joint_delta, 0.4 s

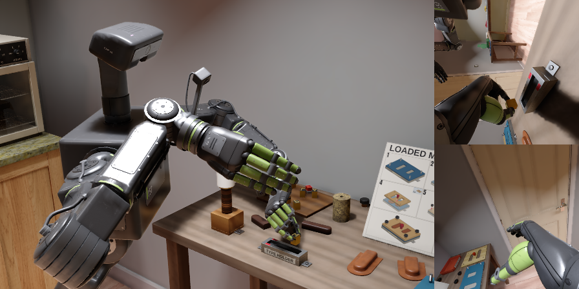R joints 106 76 -59 142 -121 98 -49, 417 -285 442, 77 35 -53, 49 -86 15, 96, tips 15 -12 123, 21 106 124, 4 106 125, -13 107 122, -28 104 102. L joints 64 68 -87 113 130 -33 -129, 422 148 75, 60 -43 -67, 54 84 -5, 6, tips 16 -32 124, 15 -62 125, 7 -45 63, -10 -43 56, -22 -41 51. Torso joints 447. Base. Camera 493 -1221 810, -18 93 -33, 98 18 -4

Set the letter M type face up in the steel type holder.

Rt500500500 L497492483502453520511494t501482494i503518494m500500500r500500500l501500501
